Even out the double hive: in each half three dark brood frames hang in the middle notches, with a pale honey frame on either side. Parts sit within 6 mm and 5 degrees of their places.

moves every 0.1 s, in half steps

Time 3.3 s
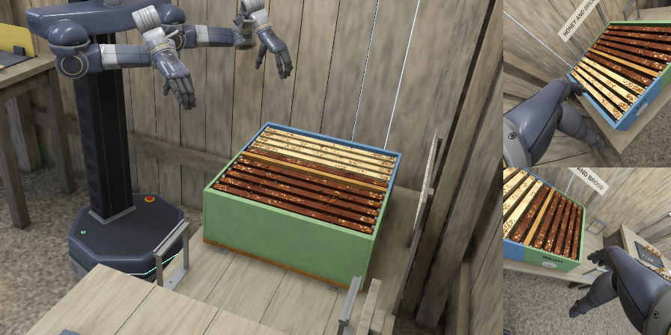C531 R455645582500600500575500434096t515488623i521606624m504606625r487607622l472604602e431638658 L525647656500600500425500566096t515512623i521394624m504394625r487393622l472396602e500642737

R496500499 L496498499
Lm500502500
R497498501 Li498500500m500519499r500511501l500502501
R497498501 L497498501i496500500m500544485r500542494l502524507
Li495500500m501554462r502563467l506554496
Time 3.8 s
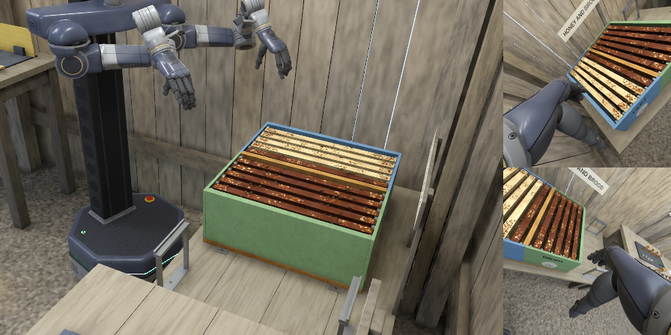C531 R455645582500600500575500434096t515488623i521606624m504606625r487607622l472604602e431638658 L525647656500600500425500566091t515512623i519394624m504418622r487412622l472404606e500641737

Lm502539457r503549448l507560467
Li498500500m501516471l504536455
Lm501503489l501509467
Lm501501494l500499486
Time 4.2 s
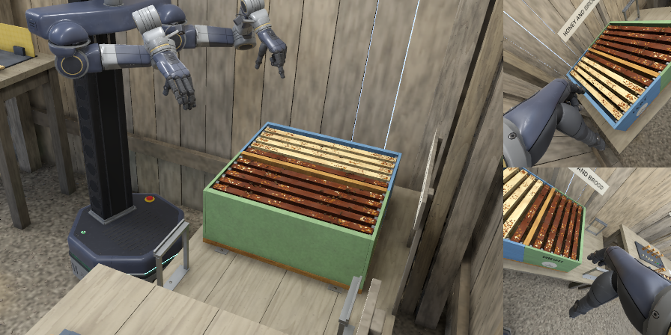C531 R455645582500600500575500434096t515488623i521606624m504606625r487607622l472604602e431638658 L525647656500600500425500566072t515512623i515395624m506456579r490461571l478462565e500642737

Lm500500495r500499495l501499494
Rm500498500
Ri498500500m500481499r500489501l500498501 Lm500500499
Ri496500500m500456485r500458494l502476507
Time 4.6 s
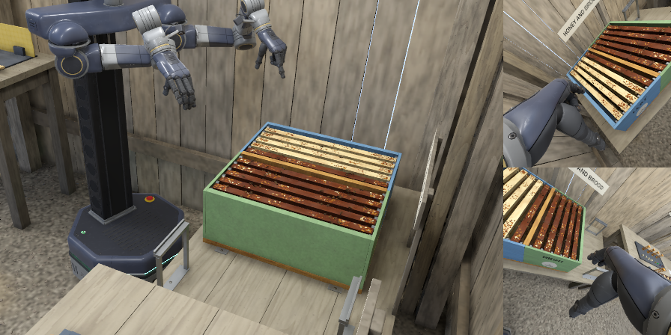C531 R455645582500600500575500434096t515488623i521606624m504600625r487604622l472604603e431638658 L525647656500600500425500566072t515512623i515394624m506457574r490460566l479461560e500642737

Ri495500500m502446462r502437467l506446496
Rm502461457r503452448l507440467
Ri498500500m502484471l504464455
Rl501491467
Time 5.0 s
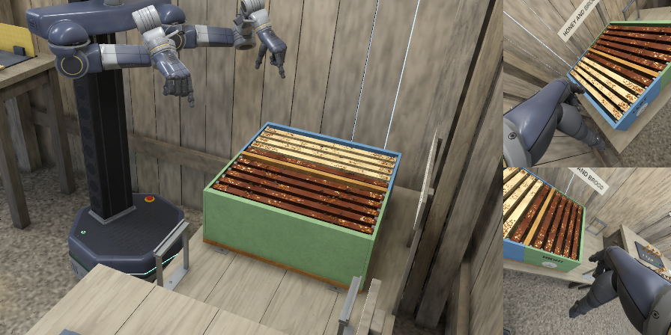C531 R455645582500600500575500434071t515488623i516604624m506544581r490540574l479537575e431638658 L525647656500600500425500566072t515512623i515394624m506457574r490460566l479461559e500642737

Rm500499494l500501488
Rm500500495r500500495l501500495
R496494499l501501496 L496494499
R496482499r500500498l501500498e500482500 L496482499e501484498
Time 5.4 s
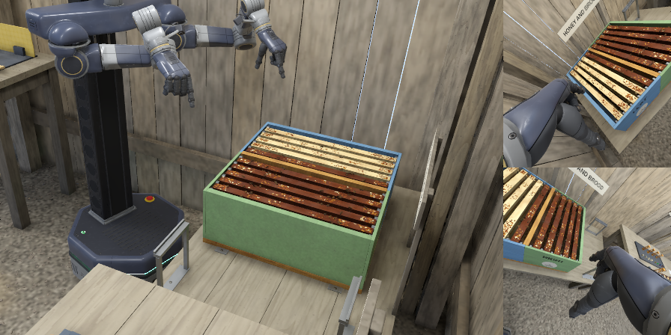C531 R455645582500600500575500434072t515488623i515606624m506543574r490540567l479538561e431638658 L525647656500600500425500566072t515512623i515394624m506457574r490460566l479461559e500641737

R497466501r500500499l500501499e500468500 L497464501e500468500
R497454501e501458498 L497452501e501456498
R496452501e501456496 L496450501e501456496
R496452499e501454496 L496452499e501456496
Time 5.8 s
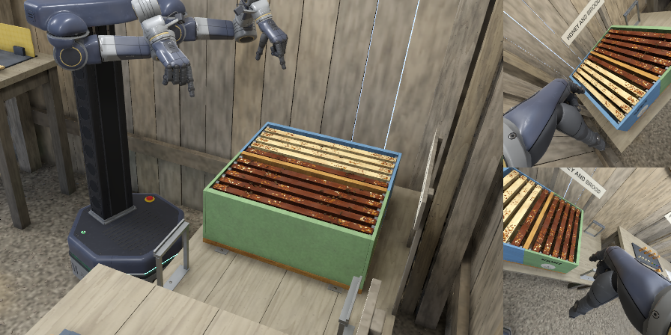C531 R455636582500600500575500434072t515488623i515606624m506543574r490540566l479539560e431629658 L525637656500600500425500566072t515512623i515394624m506457574r490460566l479461559e500633736

R498452499e501454498 L498452499e501454498
R498456499e500458500 L498456499e500456500
R496464501e500464500 L496462501e500464500
R496468501e500468500 L496466501e500468500
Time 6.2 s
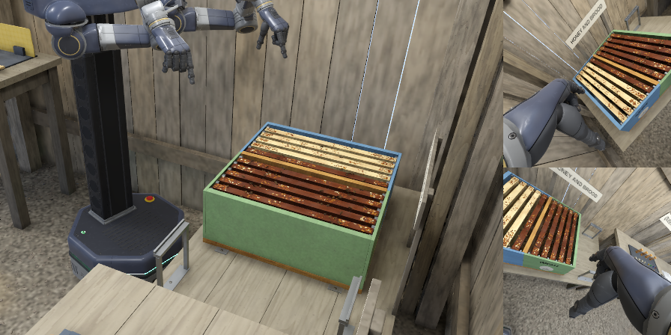C531 R455626582500600500575500434072t515488623i515606624m506543574r490540566l479539560e431620658 L525628656500600500425500566072t515512623i515394624m506457574r490460566l479461559e500623736

R498476499e499474502 L496476499e497472501
R498490499 L498490499
hold
hold
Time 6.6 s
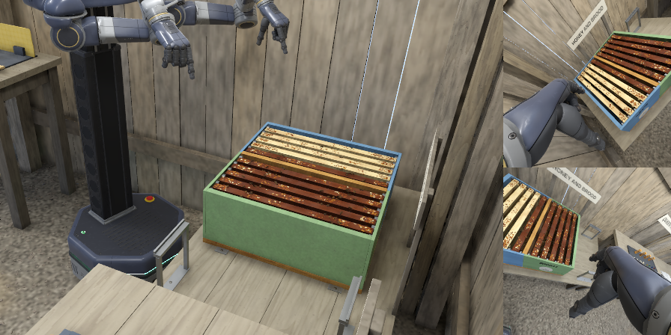C531 R455623582500600500575500434072t515488623i515606624m506543574r490540566l479539560e431617658 L525625656500600500425500566072t515512623i515394624m506457574r490460566l479461559e500620737

hold
hold
B501499501
B505497505
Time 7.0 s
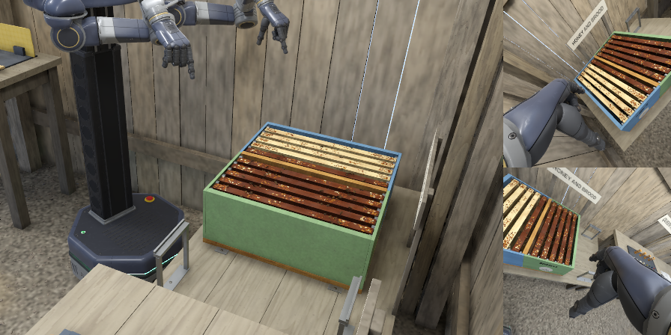C531 R455623582500600500576500435072t515488623i515606624m506543574r490540566l479539560e431616658 L525625657500600500425500566072t515512623i515394624m506457574r490460566l479461559e500619737

B512493511
B520488518
B528483525
B535479531
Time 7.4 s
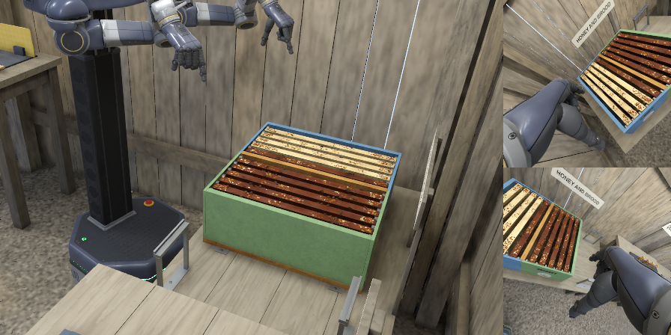C531 R465623576500600500580500439072t515488623i515606624m506543574r490540566l479539560e435616651 L530625655500600500421500561072t515512623i515394624m506457574r490460566l479461559e500619734

B541476536
B547473541
B551469548
L495498513 B552468550
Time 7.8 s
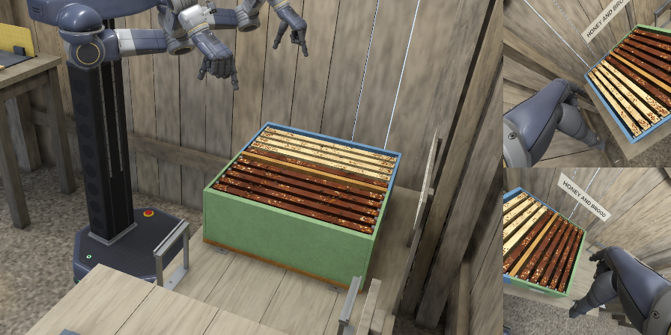C531 R487623565500600500587500450072t515488623i515606624m506543574r490540566l479539560e447617637 L542625652500600500413500550072t515512623i515394624m506457574r490460566l479461559e501620727

B555469549
B557469549
B558469550
B557469549
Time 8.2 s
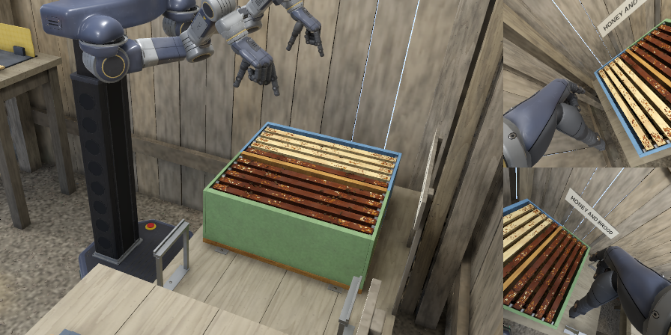C531 R511623557500600500593500463072t515488623i515606624m506543574r490540566l479539560e464616621 L553625650500600500407500537072t515512623i515394624m506457574r490460566l479461559e503620718

B555470547
B551472545
B546474541
B540477536
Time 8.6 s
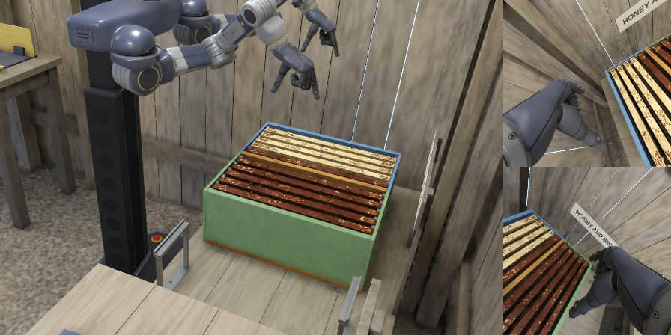C531 R540623552500600500597500477072t515488623i515606624m506543574r490540566l479539560e481616609 L567625651500600500403500523072t515512623i515394624m506457574r490460566l479461559e506620711

B535480531
B528483525
B521487519
B513492512
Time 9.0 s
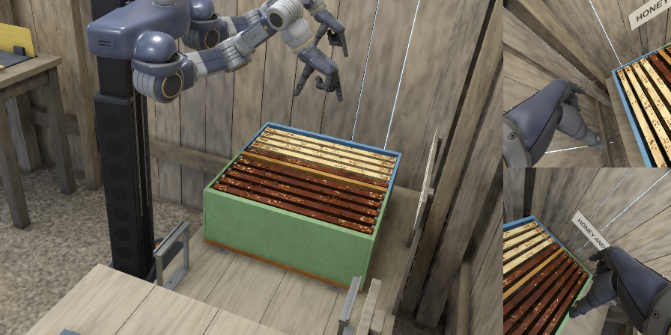C531 R554623551500600500599500484072t515488623i515606624m506543574r490540566l479539560e492616603 L574625651500600500401500516072t515512623i515394624m506457574r490460566l479461559e509620707

hold
hold
hold
hold
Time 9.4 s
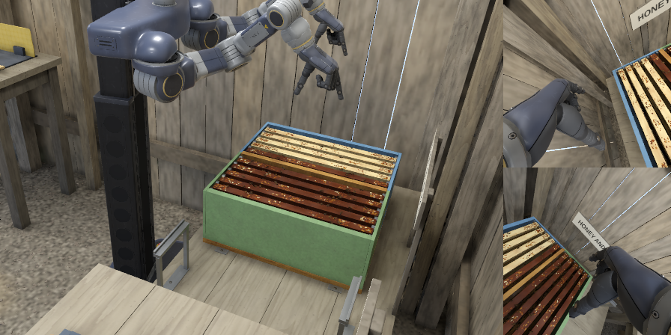C531 R553623552500600500599500485072t515488623i515606624m506543574r490540566l479539560e493616603 L573625652500600500401500515072t515512623i515394624m506457574r490460566l479461559e509620707

hold
hold
hold
hold
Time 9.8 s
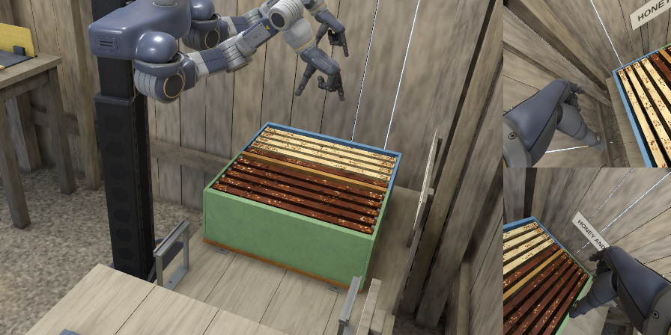C531 R554623551500600500599500485072t515488623i515606624m506543574r490540566l479539560e493616603 L574625652500600500401500516072t515512623i515394624m506457574r490460566l479461559e509619706

hold
R497498497
R501496492499502497500
R507490486498502493500e512508490
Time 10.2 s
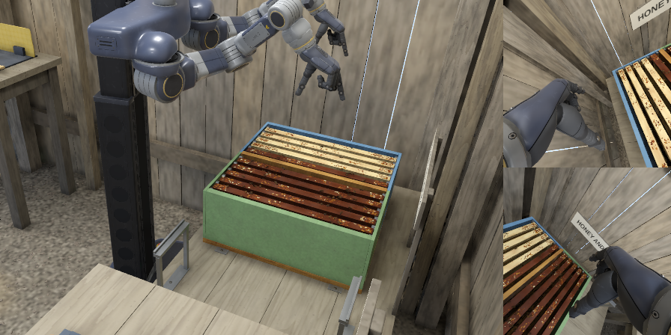C531 R554623551501600499599499484072t515488623i515606624m506543574r490540566l479539560e493616603 L573625652500600500401500515072t515512623i515394624m506457574r490460566l479461559e509619706

R511482476498504489500e521512482
R515474469497506486500e528514476
R518466462494508481500e532520471
R521458454492510476500e537524462
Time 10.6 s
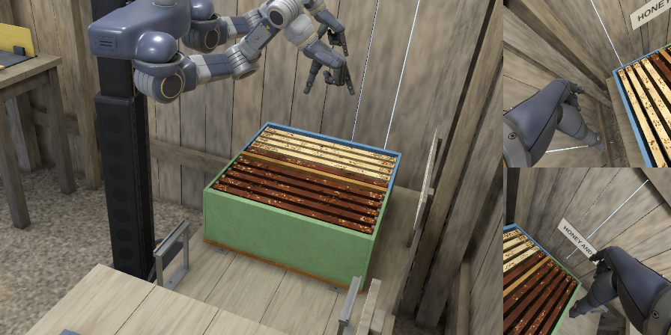C531 R559616543513599495597486479072t515488623i515606624m506543574r490540566l479539560e499620598 L574625652500600500401500515072t515512623i515394624m506457574r490460566l479461559e509620706

R523452447491510473500e542528454
R524446445489508473500e545532446
R522442444485508471500e547538434
R520440445481506470500e543542428
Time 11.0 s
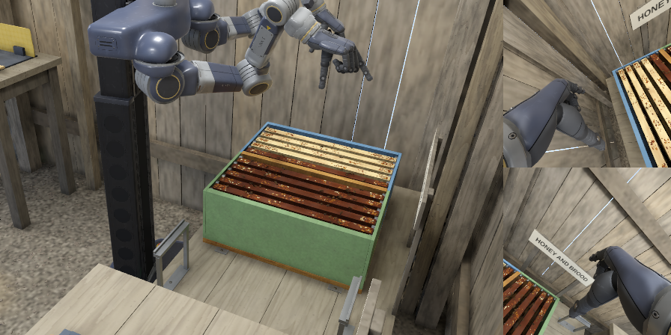C531 R565604531533593483590464476072t515488623i515606624m506543574r490540566l479539560e508627586 L574625652500600500401500515072t515512623i515394624m506457574r490460566l479461559e509620706

R518444449479504471500e540544419
R516448455475500474500e537546409
R516456461474498478500e530548400
R517466470473494482500e520546397
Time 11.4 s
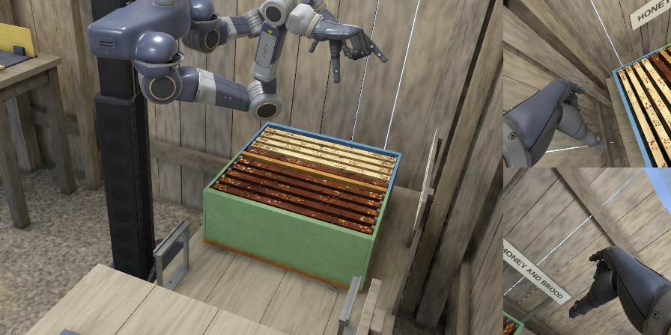C531 R570593521549580466582444485072t515488623i515606624m506543574r490540566l479539560e516636566 L574625652500600500401500516072t515512623i515394624m506457574r490460566l479461559e509620706

R519482477473490486500e510550391
R521502484475488493500e500550389
R521522489477486498500e488550387
R520542492479482505500e476548385
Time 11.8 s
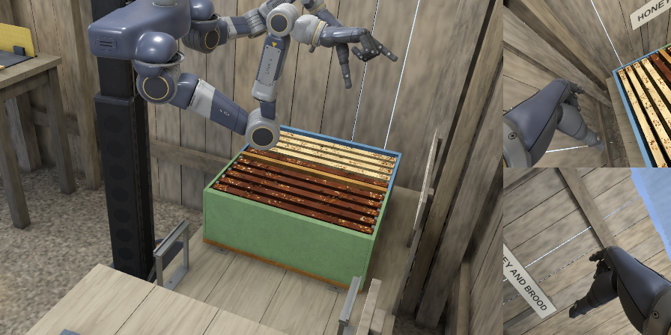C531 R576595518555571456580441505072t515488623i515606624m506543574r490540566l479539560e516646542 L574625652500600500401500515072t515512623i515394624m506457574r490460566l479461559e509620706

R517564493483480513500e465546392
R513584492489480517500e455544401
R507600492494480521500e446542408
R498612487499482527500e441538417
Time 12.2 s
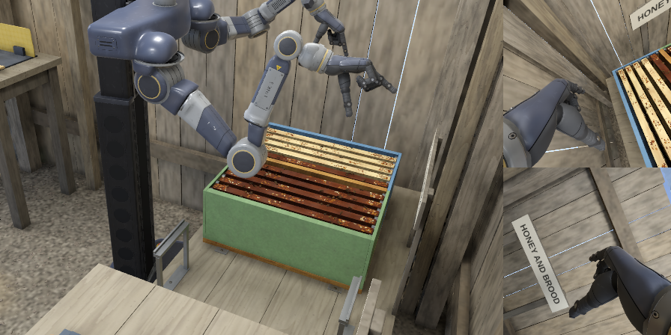C531 R579615517550576458586455521072t515488623i515606624m506543574r490540566l479539560e506656519 L573625652500600500401500515072t515512623i515394624m506457574r490460566l479461559e509620706

R489618479504484531500e438532424
R478620473507488532500e435528434
R470618472511490534500e435524445
R464614476514492533500e438522454
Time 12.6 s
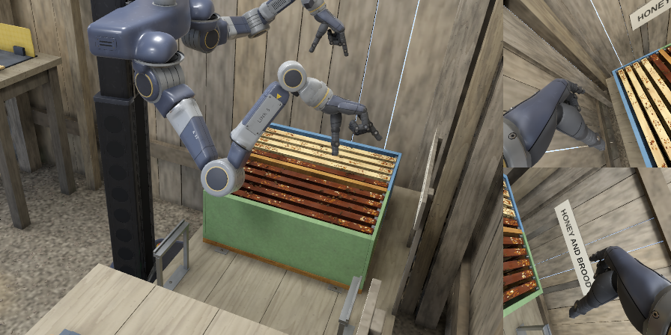C531 R573642512533589467593476527072t515488623i515606624m506543574r490540566l479539560e492663505 L573625652500600500401500516072t515512623i515394624m506457574r490460566l479461559e509619706

R459606483516494531500e440520461 L498500499
R456598486519494530500e443516469
R457588489522494527500e447514475
R461580490523496525500e454512481
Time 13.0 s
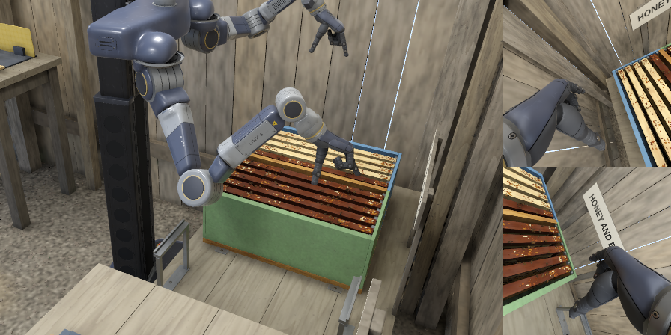C531 R563664510513597482596492529072t515488623i515606624m506543574r490540566l479539560e478667497 L574625652500600500401500515072t515512623i515394624m506457574r490460566l479461559e509620706

R465568492522496523500e460510486
R470554494519496518500e467508490
R474542495517498512500e473506492
R480530497514500509500e481504495
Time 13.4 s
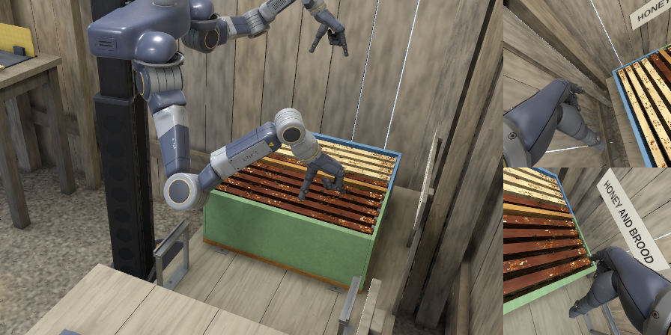C531 R557676509502600496595500530072t515488623i515606624m506543574r490540566l479539560e470669495 L574625651500600500401500515072t515512623i515394624m506457574r490460566l479461559e509620706

R487518500509500505500e491502497
R493506502
R496500501502500501500
hold
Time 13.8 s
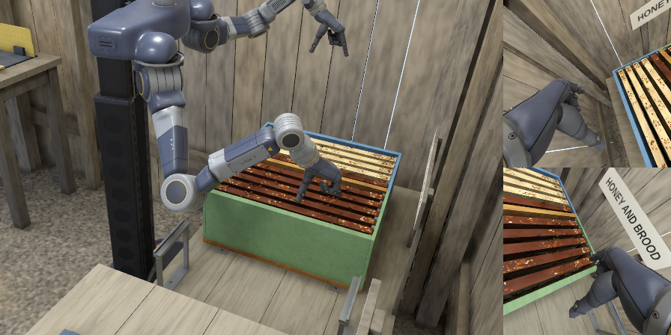C531 R555677509500600500595500530072t515488623i515606624m506543574r490540566l479539560e469670495 L574625652500600500401500515072t515512623i515394624m506457574r490460566l479461559e509620706

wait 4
R496498499
hold
hold
hold
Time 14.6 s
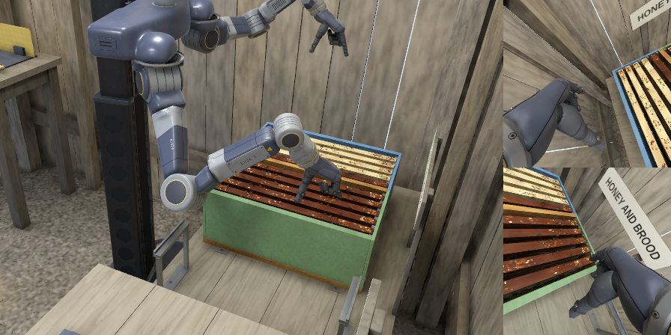C531 R555677509500600499595500530072t515488623i515606624m506543574r490540566l479539560e469670495 L574625652500600500401500515072t515512623i515394624m506457574r490460566l479461559e509620706

R499500502t500507502i500493502 L492506487500504500500t500493502i500507502
R499500504t500512502i500489502 L483514470500506500500t500488502i500511502
R500502506t500511501i500488501 L476522455500510500500t500489501i500512501
R500504506t500510500i500489500 L469528440500514500500t500490500i500511500
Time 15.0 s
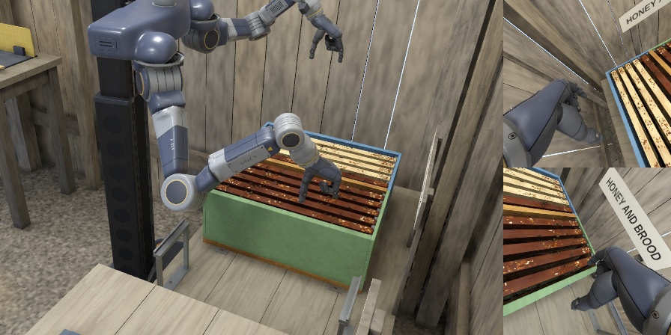C531 R556678510500600499595500530053t515500625i515592626m506543574r490540566l479539560e469670495 L570629644500600500402500521053t515500625i515408626m506457574r490460566l479461559e511622705

R502504507t500508499i500490499 L463536425498518499500t500492499i500510499e516522485
R501504509t500510500i500490500 L460542417498520499500t500490500i500510500e520522480
R501506509t500509500i500495500 L457546414498520499500t500491500i500505500e521522478
R503506510t500504500i500496500 L457546414498520499500t500496500i500504500
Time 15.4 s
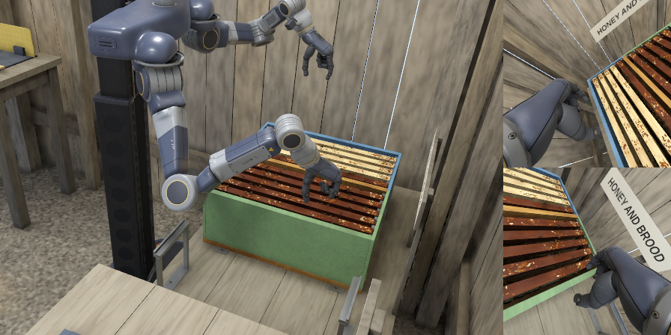C531 R556679512500600500595500530037t515511625i515582625m506543574r490540566l479539560e469671496 L561639626500600499407501536037t515489625i515418625m506457574r490460566l479461559e515626701

R503506510t500503500 L455544413499520502500t500497500
R501506509i500496500 L457546414499520502500i500504500
R501506509t500510499i500488499m500500498r500501498l500500498 L457546414498522499500t500490499i500512499m500500497r500499498l500499498
R501506509t500501500i500498500m500501500r500501500l500499500 L457546414498522499500t500499500i500502500m500500499r500499500l500499500e530518458
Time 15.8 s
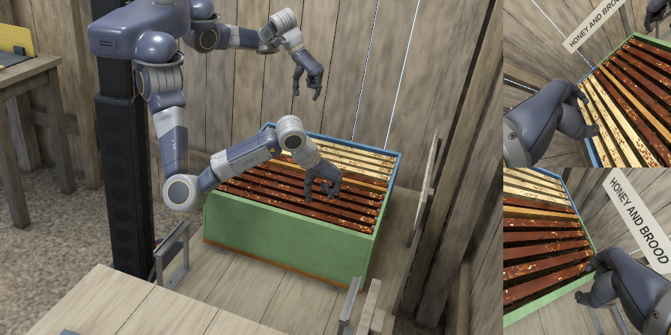C531 R557681514500600500595500530027t515517624i515573625m506543573r490540565l479539559e469671497 L552649606500600499414500550026t515483624i515427625m506457573r490460565l479460558e521632692

R500506511i500505500m500500501r500500501l500500501 L457546414498520499500i500496500m500500501r500500501l500500501e531514456
R502506511l500500501 L458546415498520499500e530518447
R503508510 L458546415498520499500e528522440
R501510509i500501500 L458546417498520499500e526520439
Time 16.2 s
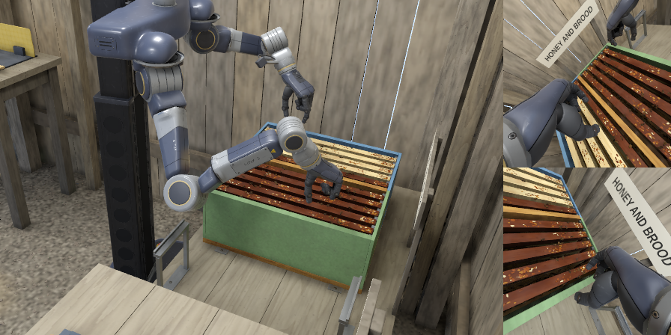C531 R558683516500600499595500530034t515514625i515580625m506543574r490540566l478539560e469672498 L543660587499600498423501563033t515486625i515420625m506457575r490460567l479461560e528635681

R501508509 L456548416498520499500i500499500e522520438
R502508511 L458548417498520499500e519522435
R503510510 L458550417498520499500e516522433
R501512509 L458550417497520501500e511522434
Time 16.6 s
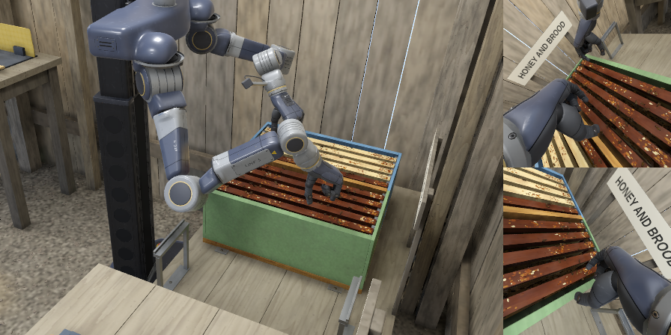C531 R559685517500600499595500530034t515513625i515581625m506543574r490540566l478539560e470673499 L533671568499600498433501574033t515486625i515420625m506457575r490460567l479461560e533639666

R501512509 L458550417498520499500e507522432
R500514511 L459552419498520499500e503524433
R500516511 L460554422498518499500e498524434
R503520510497500501500 L462556423498518499500e495522437
